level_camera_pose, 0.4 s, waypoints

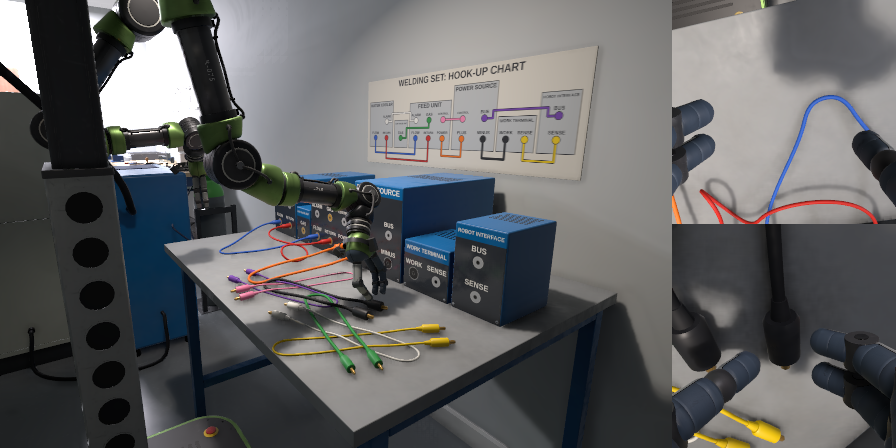R 90 384 918, 28 95 -14, 56 -4 83, 30, tips 0 -23 144, 12 24 146, -12 24 146. L -445 226 1314, 5 100 2, -30 0 95, 84, tips 0 51 145, 12 -50 146, -12 -50 147. Base. Camera 1230, 0 22 97, 100 0 0
R523596480528595486556496583030t500500500i500500500m500500500 L389557579505600502470500595084t500500500i500500500m500500500 B500500500

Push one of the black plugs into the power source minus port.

R523603480528595486556496583033t500497501i500500501m500500501 L389557579505600501470500595085t500501500m500499500
